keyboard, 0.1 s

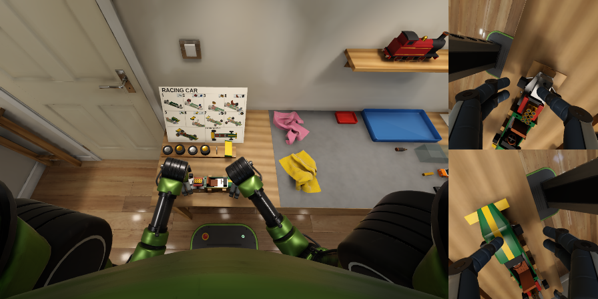R 56 793 231, -8 97 -22, -30 -24 -93, 64, tips 0 -41 145, 12 40 146, -12 40 146. L -168 805 239, 8 97 -23, -29 24 92, 43, tips 0 31 145, 12 -30 147, -12 -30 147. Base. Head 0 62. Camera 1684, 0 88 47, 100 0 0

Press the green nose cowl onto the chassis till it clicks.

R> f3 s1 L> f1
